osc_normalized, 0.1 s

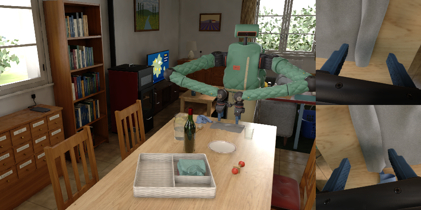R 556 -80 57, -15 1 -99, 99 -5 -15, 70. L 564 64 57, -15 1 -99, -99 6 15, 70. Base. Camera 2655 321 811, -87 -40 -30, -42 91 0

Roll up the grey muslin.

[-0.018, 0.001, 0.003, -0.004, -0.080, 0.000, -0.30, -0.014, 0.001, 0.000, -0.003, -0.082, 0.000, -0.32, 0.000, 0.000, 0.000]
